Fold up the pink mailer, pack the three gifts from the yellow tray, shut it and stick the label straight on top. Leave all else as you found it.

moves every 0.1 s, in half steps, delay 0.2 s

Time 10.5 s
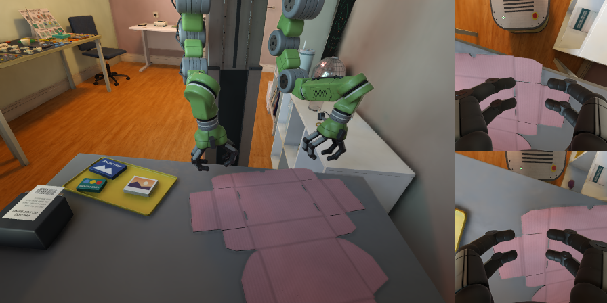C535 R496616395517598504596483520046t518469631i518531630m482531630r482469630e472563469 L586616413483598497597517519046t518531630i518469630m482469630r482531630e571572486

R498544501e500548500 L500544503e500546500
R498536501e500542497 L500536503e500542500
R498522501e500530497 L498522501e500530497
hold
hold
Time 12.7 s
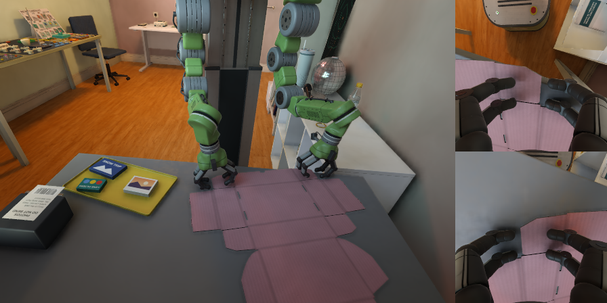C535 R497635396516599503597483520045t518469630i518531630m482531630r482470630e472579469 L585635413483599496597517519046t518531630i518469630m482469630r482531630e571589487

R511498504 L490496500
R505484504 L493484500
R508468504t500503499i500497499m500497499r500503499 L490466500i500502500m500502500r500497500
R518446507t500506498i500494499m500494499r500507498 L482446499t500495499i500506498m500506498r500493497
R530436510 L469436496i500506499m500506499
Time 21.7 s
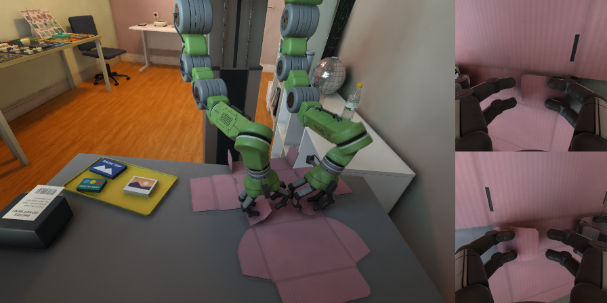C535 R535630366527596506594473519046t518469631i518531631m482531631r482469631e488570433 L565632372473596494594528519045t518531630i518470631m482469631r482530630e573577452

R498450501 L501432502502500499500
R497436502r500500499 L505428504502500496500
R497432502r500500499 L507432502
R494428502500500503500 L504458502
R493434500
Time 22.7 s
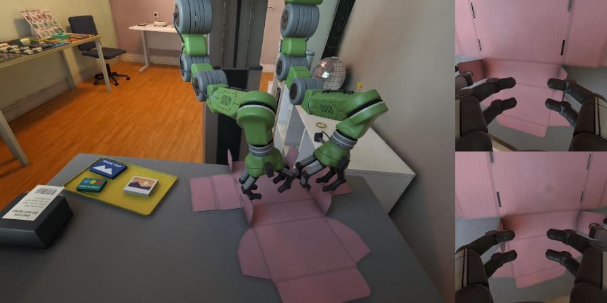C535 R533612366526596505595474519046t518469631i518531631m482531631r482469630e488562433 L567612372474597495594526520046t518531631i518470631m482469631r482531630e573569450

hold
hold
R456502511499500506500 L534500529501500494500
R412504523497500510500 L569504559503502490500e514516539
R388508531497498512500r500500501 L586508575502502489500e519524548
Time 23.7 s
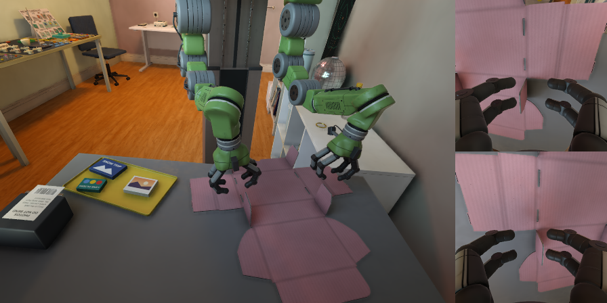C535 R509615372518598504595482524046t518469631i518531631m482531631r482469631e479567444 L586615389482598496597518516045t518531631i518470631m482469631r482531630e577574462

R401550531501476502500 L574550572499524498500
R408552531500478500500 L569550569499522498500
R438554524500484500500 L546554548502516499500
R471554514 L521554524502508499500
R492536506500496503500 L503536508
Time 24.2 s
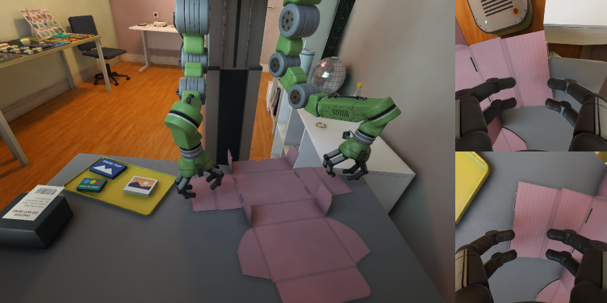C535 R484628380516598507589482542046t518469631i518531631m482531631r482469631e471576452 L606628406482598500598518496045t518531631i518470631m482469631r482531630e581581472

R498514501 L500514503
hold
Lr500501501
R502504503
R511504504t500498501 L489504498
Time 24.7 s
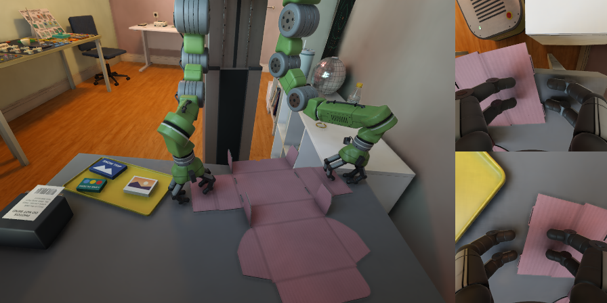C535 R480635382515599507587483546045t518470630i518531631m482531631r482470630e470579454 L609635409483599501598517493045t518530630i518470631m482469631r482530630e581584474

R521504504r500498501 L479502496t500502502r500502502
R519500506500500497500 L482500496498502501500
R511498502499500496500 L490498497497500502500
R504498485t500500501 L494498482497500502500
R502500466r500502501 L495500464r500498501
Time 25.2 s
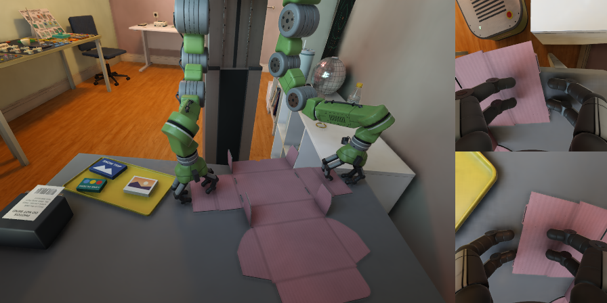C535 R482635382515599507587484546046t518468630i518531631m482531631r482467631e471579454 L607635408484599501598516492046t518531631i518470631m482469631r482533631e580585474

R503500453 L497500452
R503500453r500503500 L496500451r500497500
R501500454r500503500 L494500452r500497500
R501500454r500504500 L494500452r500496500
R501500454 L494500452t500500499r500496500
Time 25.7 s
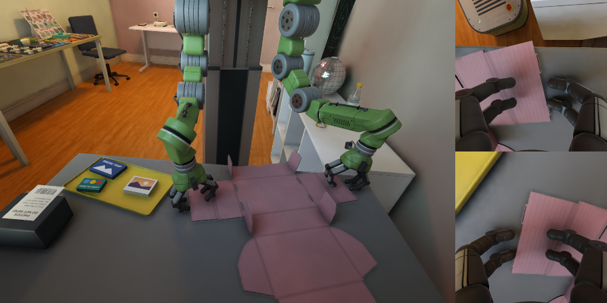C535 R482635373516598507587483546046t518469631i518531631m482531631r482467631e471578447 L607635399483599500598517493046t518532631i518470631m482469631r482534632e582583468

R502500456r500505500 L494500455r500495499
R502500473 L496500471
R503500490 Lr500495499
Ri500499500m500499500r500503500 Lr500494499
Rt500502500i500495499m500495499r500505499 Lr500494499
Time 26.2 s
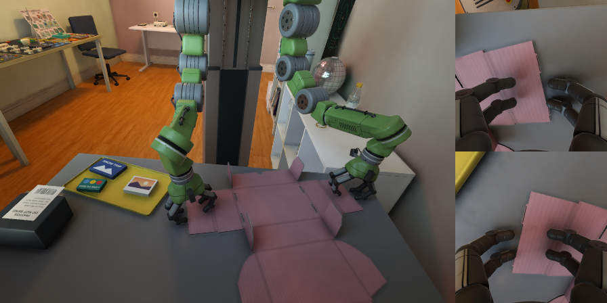C535 R482635363516598507587482546046t518469631i518531631m482531631r482467631e471575436 L606635389483599500598517493046t518531631i518470631m482469631r482533631e585580459

Rt500503499i500494498m500494498r500507498
Lr500493498
R502500503497500500500t500499500i500504501m500504501r500502500 L494500499498500501500
R502498503488500494500r500502499 L496498501487500502500
R504494505478500487500 L494494502475502504500r500492498
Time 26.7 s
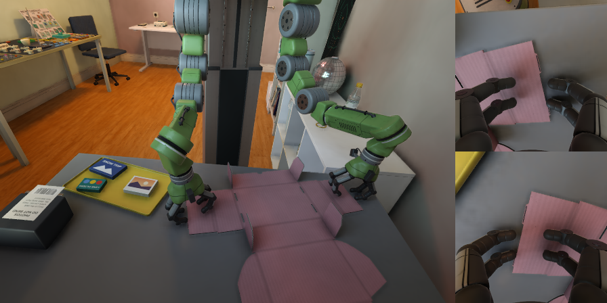C535 R482635363516598507587483546038t518471630i518526629m482526629r482468631e471575436 L606635389483599500598517493046t518531630i518470631m482469631r482533631e585580459

R502492506472500483500i500502500 L495492504470502503500t500500501
R502492506474502485500t500499500r500505499 L495492504470498503500
R506494501481514492500t500499500r500507499 L494494499480486500500
R509498498492528496500 L491498494490472500500
R512498496499534498500r500507498 L490498490497464500500
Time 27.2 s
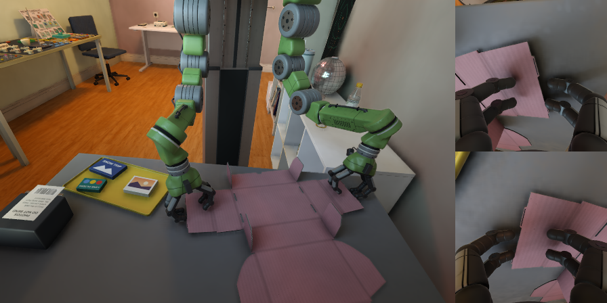C535 R482634363525596488586483548045t518469631i518531631m482531631r482465631e469580446 L606634389481596479598517490046t518531631i518470631m482469631r482530631e582585468

R512498496500536500500r500507498 L490498490498462501500i500499500
R507496492500538500500r500507498 L494496489500462500500r500497499
R506492491499538498500 L499492488500464500500
R507474492499526498500r500505499 L498474491500474500500
R509462498498514501500 L494462495498486501500r500499500
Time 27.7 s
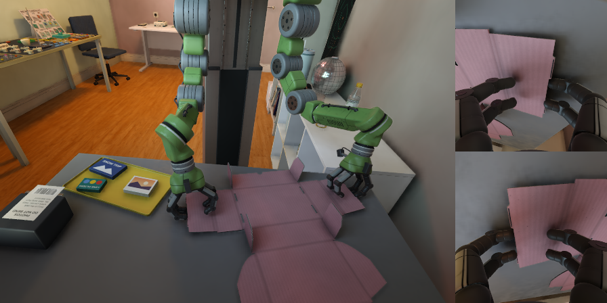C535 R483633361521596480597483519046t518469631i518531630m482531631r482470630e470581451 L605633386489596473596517520046t518531631i518469631m482469631r482528630e579587472

R507468502r500502500 L493468498t500499499
Rr500501500 Lr500501500
Rt500501500r500499500
Rr500499500 Lr500502501
Lr500502501e500518497
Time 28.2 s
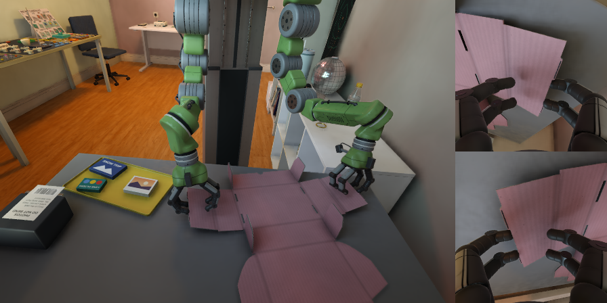C535 R485628360518596477598484510046t518468631i518531630m482531631r482472630e471580451 L605628385491596472594517529047t518531631i518469631m482469631r482528630e579585471

Rr500498501 Lr500502501
R506488501r500498501e500498497 L494486499r500502500e501508492
R514468499e504492489 L488466494
R523450500t500502499e506488488 L480450490
R528440504r500499500 L473442490
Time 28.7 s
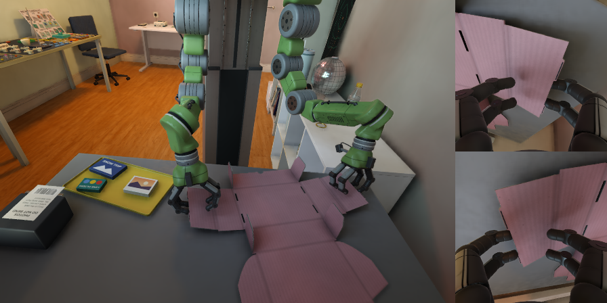C535 R485627360518596477598484510046t518468631i518531630m482531631r482470631e471580451 L604626384491596472594517529047t518531630i518469631m482469631r482531631e579587471

R537440510502498499500 L463442490502502499500e494486482
R547440513504496499500e507488492 L451440491503504500500t500498500e492484479
R556444515504494499500 L443442490504508502500r500499500
R565448517506492501500 L434448489504510502500
R572456519507490500500 L428456487507510502500
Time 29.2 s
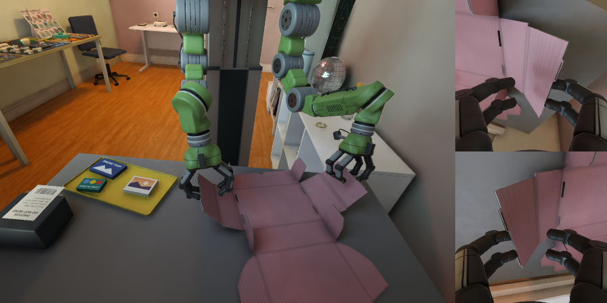C535 R495612362519596478598483512046t518469630i518531630m482531631r482468631e473576449 L595612382491596473595517528046t518531631i518469631m482469631r482532630e578583467

R576464518509488498500 L423464487508512504500
R580476520510488497500 L419474485509512508500
R581486522514488495500 L416488485510512510500
R583498521514490492500e526472481 L416498485510510513500e490488483
R583508521516494491500 L416508485508506514500
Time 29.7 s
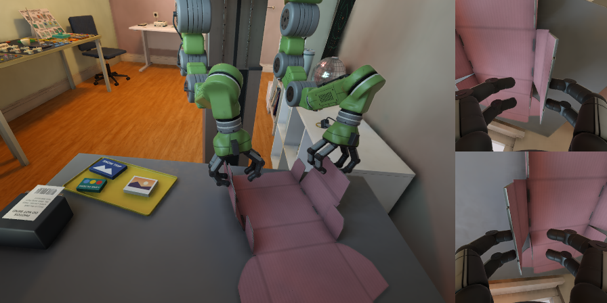C535 R514603366521597487596482520045t518469630i518531630m482531631r482468631e479569444 L576603379485597480596519519046t518530631i518469631m482469631r482531630e574575461

R559508516511498492500t500500501 L442508489507502512500t500500499
R515502506506498495500 L483502498
R465490494500500503500 L532490509503500498500t500501500
R428482487496502515500 L570482517504500485500
R410470483497502522500 L588468521506498478500
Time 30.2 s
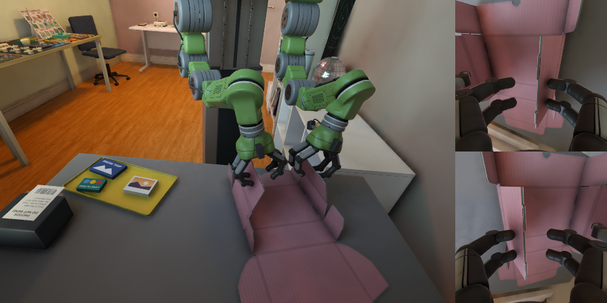C535 R527604369526596497594475521045t518469631i518531630m482531631r482468631e484565441 L563604376477596487595525517046t518531630i518469631m482469631r482531630e570572456

R411452481501502524500 L590452520509498478500
R432452486503502520500 L569452516510498483500
R465472494 L534472509
hold
R498498501 L500498503
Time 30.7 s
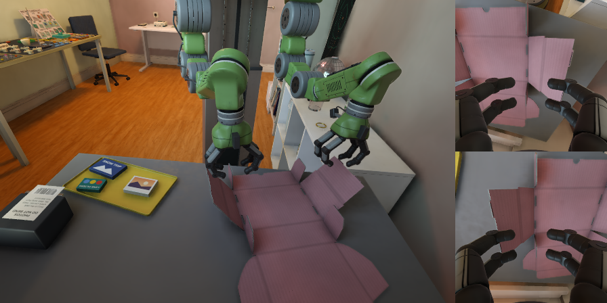C535 R507595365510599497598491520045t518469631i518531630m482531631r482468631e481558438 L582595380492599493598510519046t518531630i518469631m482469631r482531630e574564455

hold
Lt500503502i500497502m500497502r500503502
Lt500515507i500481509m500480509r500520509
Lt500542508i500454509m500454509r500546509
Lt500556499i500438498m500438498r500562498
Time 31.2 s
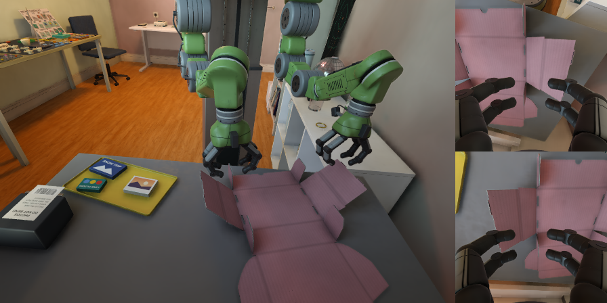C535 R507595365510599497598491520045t518469631i518531630m482531631r482468631e481557438 L583595380492599493598509519049t518533631i518467632m482468632r482532632e575563455

Lt500552490i500447489m500447489r500553489
Lt500531488i500470487
Lt500514493
Lt500505497m500498497
Lm500500499
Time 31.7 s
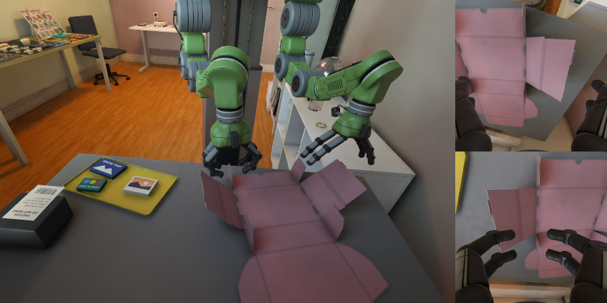C535 R507595365510599497598491520045t518469631i518531630m482531631r482468631e481557438 L583595380492599493598509519126t519598629i518399630m482399630r482601630e575563455

Rt500497501i500503502m500503502r500497502
Rt500482507i500519509m500519509r500481509
Rt500457507i500546509m500546509r500454509
Rt500443499i500562498m500562498r500439498
Rt500449489i500553489m500553489r500448489
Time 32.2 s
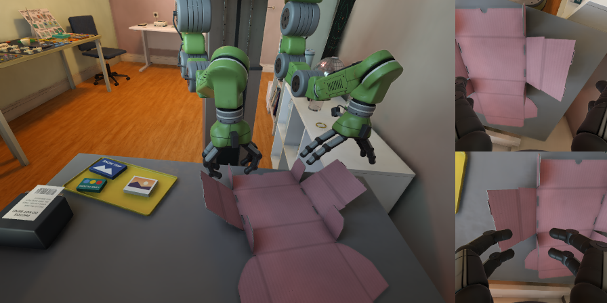C535 R507595365510599497598491520065t519459636i518541637m482541637r482458637e481557438 L583595380492599493598509519126t519601627i518399629m482399629r482603629e575563455

Rt500469488r500470487
hold
hold
Rm500501499
R511504504t500506505i500494504m500494503r500507504 L494502512502500499500t500494505i500507504m500507504r500493504
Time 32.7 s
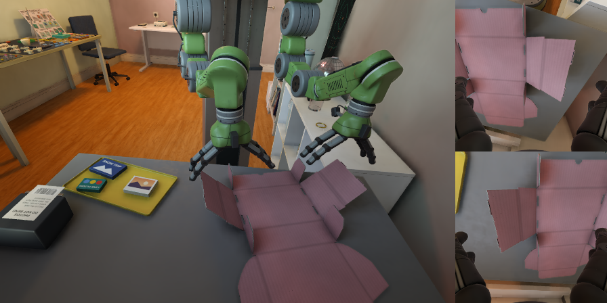C535 R507595365510599497598491520126t519399627i518602629m482602629r482399629e481557438 L583595380492599493598509519126t519601627i518399629m482399629r482603629e575563455

R533512508500500503500t500512510i500487508m500488507r500513508 L485508534503500498500t500489510i500512508m500512508r500487508
R551518512502500506500i500487508m500488507r500513508 L475514551505500496500t500489509i500513508m500513508r500488507
R558520511502500506500t500512509i500488507m500488508r500512508 L475514556t500488509i500512508m500512508r500489507
R558522511502500506500t500512509i500490507m500489508r500511508 L473516555505500496500t500487509i500510507m500510507r500490507
R558522511501500504500t500512508i500488508m500488508r500511508 L473516555505500496500t500487508i500512508m500512508r500487508
R556522511501500504500t500511506i500489507m500487507r500512506 L473516555505500496500t500489507i500512507m500512507r500487508
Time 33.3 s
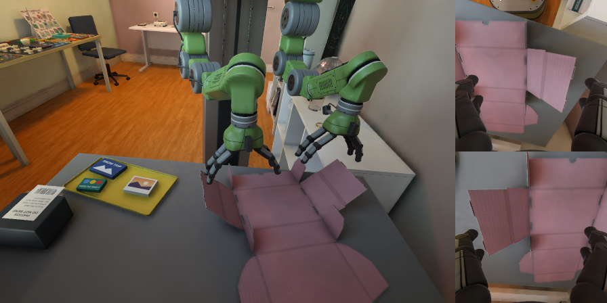C535 R515598366506600498598494520126t519411637i518589637m482590637r482412638e485558437 L579597389494600495598507520126t519589637i518412638m482412638r482590637e572565463

R554524509501500504500t500510503i500488505m500486505r500514504 L473516555505500496500t500490504i500513505m500513505r500488506
R550528510501500504500t500508502i500488503m500488503r500514502 L474518552505500496500t500493502i500513502m500513502r500489503
R543536511i500490501r500507501 L475520551505500496500t500493500i500511500m500511500r500489501
R533544508501500502500t500503500m500494500r500505500 L480528540i500511500m500511500r500488500e493502540
R522548503t500504500i500495500m500495500r500503500e509510496 L486538525503502498500t500496500i500512500m500511500r500489500e495508526
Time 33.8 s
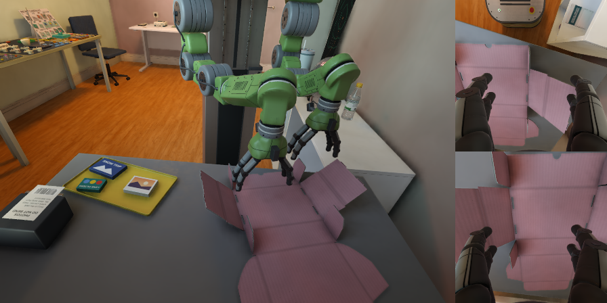C535 R530605368501600500598499520126t519429647i518572646m482571646r482431646e493558435 L573602402498600498598502520126t519572647i518430647m482430647r482572647e568567475

R512550503t500502500m500496500e503504500 L496546508t500493500i500512500m500512500r500489500e498518511
R504552502498500501500t500503500e500500503 L502548499t500490500i500512500m500512500r500489500e501526502
R501552502t500503500 L504544495t500490500i500512500m500512500r500489500
R500552503t500502500i500495501m500495501r500505501 L505544494t500491500i500512500m500512500r500489500
R498550504t500506501i500487502m500488502r500512502 L504534495t500492500i500512500m500512500r500488500
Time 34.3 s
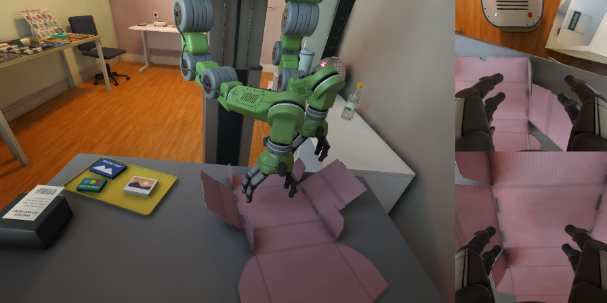C535 R535618369500600501598500520114t519434647i518564646m482563647r482437647e496560435 L570612408500600500598500519098t519561647i518448647m482448647r482555647e567571482

R498548504t500501500i500498500m500498500r500502500 L502518499t500491500i500512500m500512500r500488500
R495546504500500503500i500504499m500504499r500496499 Lt500490500i500512500m500512500r500488500
R495544504498500504500t500498499i500507499 Lt500490500i500510500m500511500r500488500
R495534504496500505500 L498498501t500490500i500505500m500505500r500494500
Ri500502500 Lt500490500i500504500m500504500r500495500
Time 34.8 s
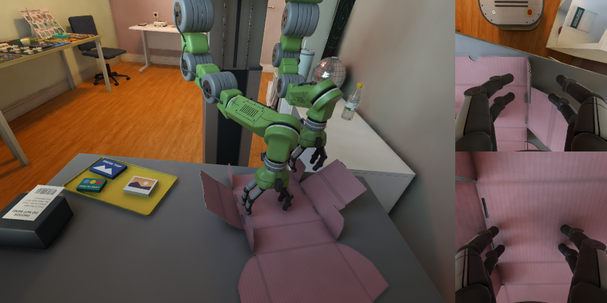C535 R535631369499600500598501520104t519438647i518559647m482559647r482442647e496565435 L571619406500600500598500519066t519547647i518465647m482465647r482538647e568575481

Ri500502501m500502500 Lt500488500r500496500
Lt500497499i500506499m500506499r500494499
Lt500490497i500517495m500517495r500482495
Rm500502500 Lt500496500i500499500m500499500r500499500
Lt500493499i500505499m500505499r500494499
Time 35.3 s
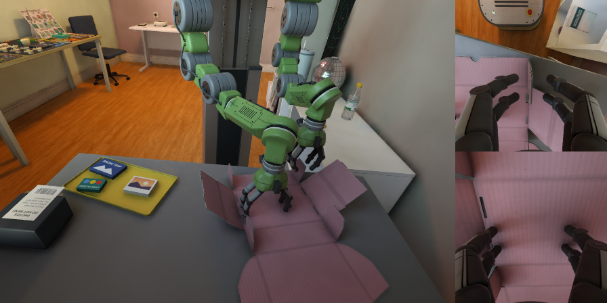C535 R535632369500600499598500520109t519437647i518563646m482562646r482437646e495566435 L571619407500600500598500519043t519532647i518472647m482472647r482529647e568575481

L502500496t500500501i500491502m500491502r500508502
Rm500503500 Lt500501501
L502502496r500506501
hold
hold
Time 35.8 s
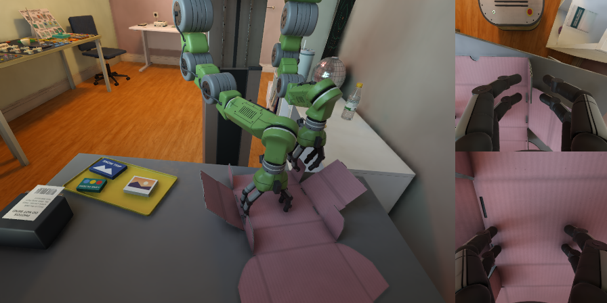C535 R535632369500600499598500520110t519437647i518563646m482563646r482437646e495566435 L571619406500600500598500519036t519527646i518475646m482475646r482525646e568575481

Rt499501500m500498500r500500501 Lt500493500i500508501
Lt500485499i500511498
Ri500502502 Lt500480494i500513496
Lt500480493i500513495
Rt501500500i500503501 Lt500481492i500513495
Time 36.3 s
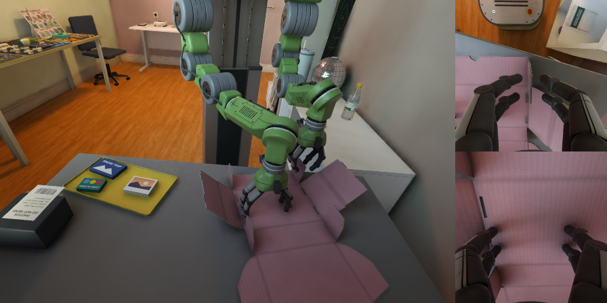C535 R535632369500600499598500520109t518437646i518562646m482564646r482437647e495565435 L571619406500600500598500519022t519518646i518480646m482472646r482528646e568575481

Lt500484494i500512494
Lt500486495i500512494
Lt500487495
Ri500504500 Lt500487495
Lt500486494
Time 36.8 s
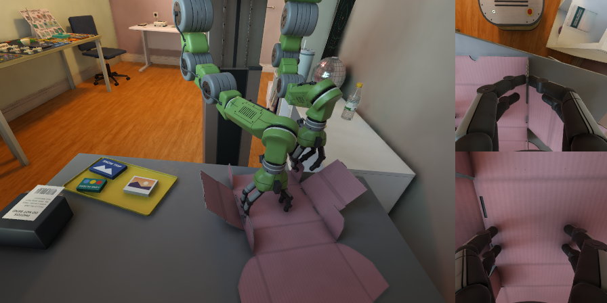C535 R535631369500600499598500520109t519437647i518562647m482563646r482437647e495565435 L571619406500600500598500519000t519500641i518486643m482472646r482528646e568575481

hold
Li500517493
hold
Rr500500499 L502500493
Ri500504500 L505490474
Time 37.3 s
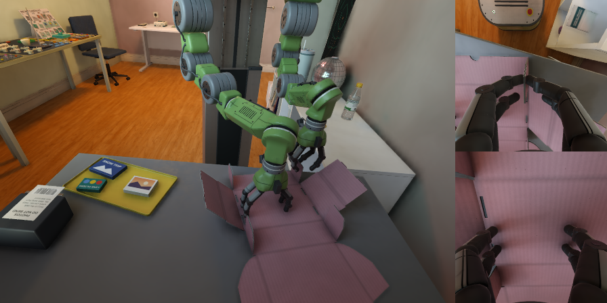C535 R535631369500600499598500520109t519437647i518562647m482563646r482437647e495565435 L571619406500600500598500519000t519497642i518483643m482472646r482528646e568575481

L508482454
R499528508i500504500 L512484439
L514492435
L515502434
L515512436
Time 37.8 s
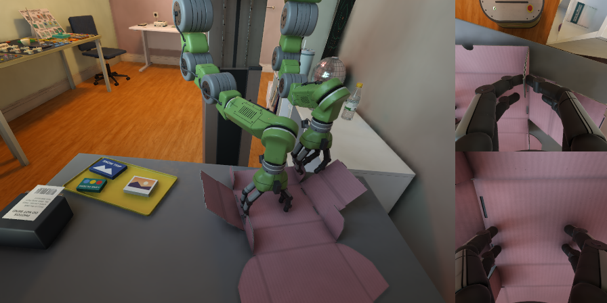C535 R535632369500600499598500520109t519437646i518563647m482563646r482437646e495565435 L572615398500600501598500519000t519496642i518483643m482472646r482528646e568572473

Rt499499500r500499500 L513522440
Rr500499501 L513530443
L513540450
Ri500505500r500500501 L510542460
L506530475
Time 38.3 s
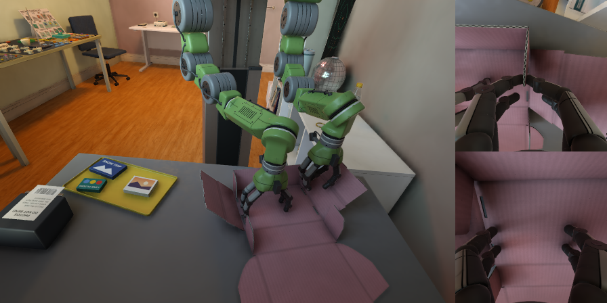C535 R535632369500600499598500520110t518437646i518563647m482563646r482437646e495565435 L575620383500600501598500519000t519496642i518483644m482472646r482528646e570571459

Rt501501500
hold
hold
Lt500511504i500494500
Lt500512502i500494499
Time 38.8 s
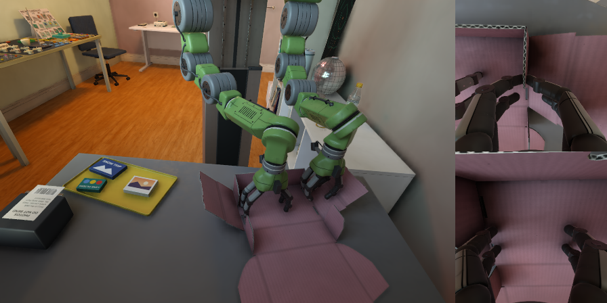C535 R535631369500600499598500520109t519437646i518563647m482563646r482437647e495565435 L576624379500600501598500519000t519496642i518483644m482472646r482528646e570572454

Lt500510500i500494498
Ri500506500 Lt500511500i500492500
Lt500515502i500491501
Lt500517503i500493502
Lt500514502i500496502
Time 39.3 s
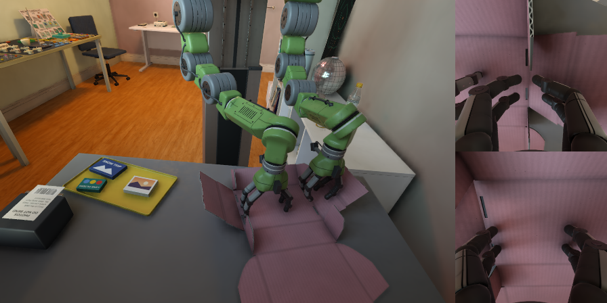C535 R535631369500600499598500520109t519437646i518563647m482563646r482437647e495565435 L576625379500600500598500519019t519511644i518476642m482472646r482528646e570572455

Lt500509501i500499502
Li500500502
Ri500506500
Rr500500499
Li500500501
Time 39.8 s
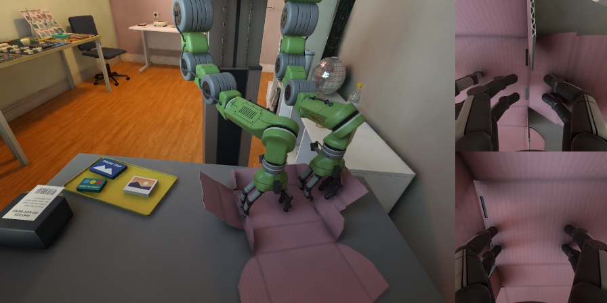C535 R535631369500600499598500520109t519437646i518563647m482563646r482437647e495565435 L576624379500600500598500519042t519528646i518470646m482472646r482528646e570572455

L502498496
L505484474
L510472450t500501500
Rt499499500 L515470436
Rr500500501 L515478436
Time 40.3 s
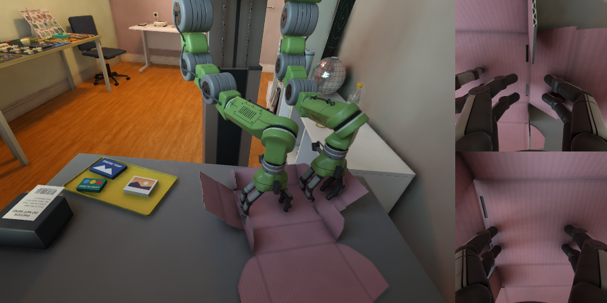C535 R535632369501600500598500520109t519437646i518563647m482563646r482437646e495565435 L576622375500600500598500519042t519528646i518470647m482472646r482528646e570571453

L513486438
L513496440
L513502440
L512504446
L508502464
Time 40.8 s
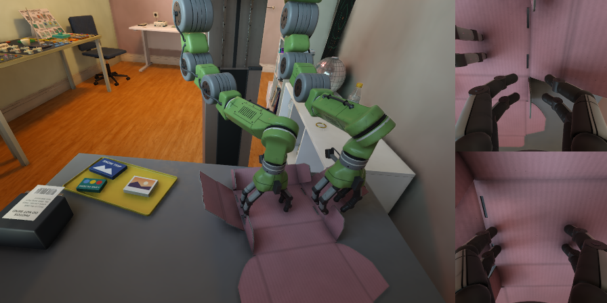C535 R535631369500600499598500521110t518437646i518563647m482563646r482437647e495565435 L580618360500600501598500519043t519529646i518470647m482472646r482528646e572561437

Ri500506499
hold
hold
hold
Rt501501500
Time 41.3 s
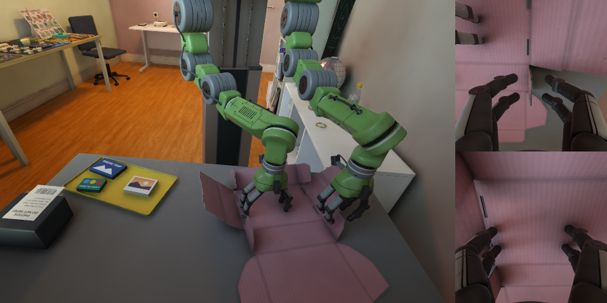C535 R535632369500600499598500521110t518436646i518563646m482563646r482437647e495565435 L581619354500600500598500519043t519529646i518470647m482472646r482528646e573556430

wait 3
Ri500506500 Lm500506502r500494502
Lm500513496r500487496
Lm500513496r500487496
Lm500513496r500487496
Lm500513495r500487495
Lm500512494r500488494
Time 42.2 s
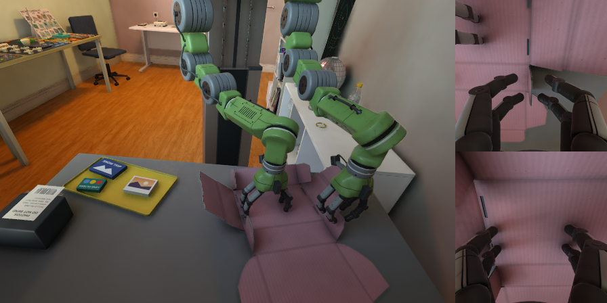C535 R535632369500600499598500521109t519437646i518563646m482563646r482437647e495565435 L581619354500600500598500519043t519529646i518470647m482482644r482517644e573557430

Lm500512494r500488494
Lm500512493r500488493
hold
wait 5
L498488521
L492478543
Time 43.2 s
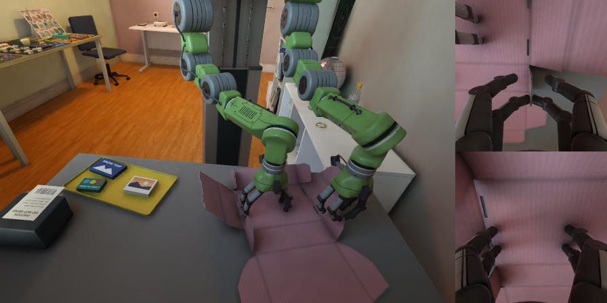C535 R535632369500600499598500521109t519437646i518563646m482563646r482437647e495565435 L581619354500600500598500519043t519529646i518470647m482493640r482507640e573557430

L489480558e492534553
L489488558e490536550
Re507510502 L488500561e492532553
L488510561
L489520558
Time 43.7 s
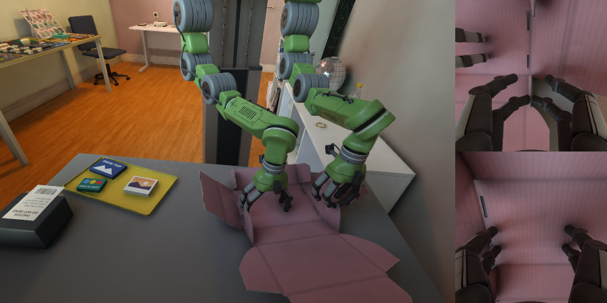C535 R535632369500600499598500521109t519437646i518563646m482563646r482437647e495565435 L579615363500600499598500519043t519529646i518470647m482493640r482507640e572563440

L491530554
L491542549
L492548543
L496536525
L500520510
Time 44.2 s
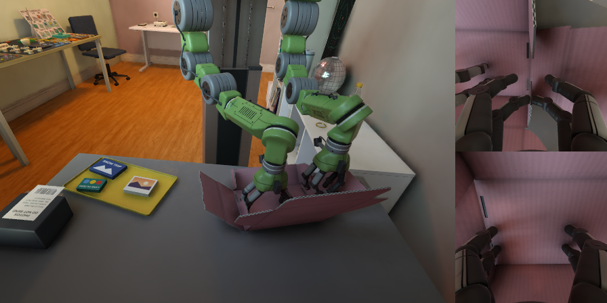C535 R535632369500600499598500521110t519437646i518563647m482563646r482437647e495566435 L576619377500600499598500519043t519529646i518470647m482493639r482507640e570570453

hold
hold
R498494511 L502516499
R497460520498504507500 L502522499
R500432540492504503500i500501500
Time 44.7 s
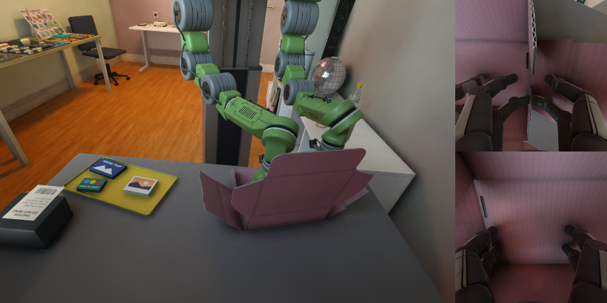C535 R535632369500600499598500521109t519437646i518563647m482563646r482437647e495566435 L575623381500600499598500519043t519529646i518470647m482493639r482507639e570573457

R499428566488504497500i500496500 L500508503
R495444591486504491500i500495500
R495456604484506489500i500496500e449520598
R496464608484506489500i500498500e447534597 Le502500496
R500470607484506489500e445536591 Le500498497
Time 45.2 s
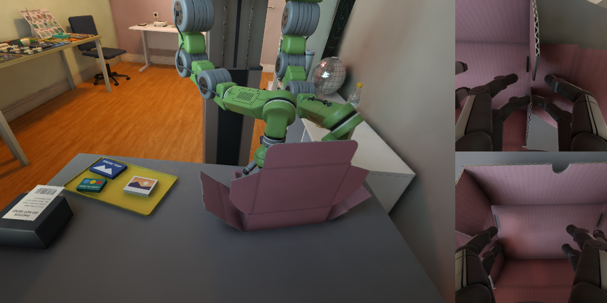C535 R535619381502600492598500518111t519437646i518565646m482563646r482437647e490565449 L576625380500600499598500519043t519529646i518470647m482493639r482507639e570573457

R513490605484510489500e447530579 L501506502e500496497
R530512600483512490500
R542532596483514490500
R546542588483514490500
R540556570487512492500
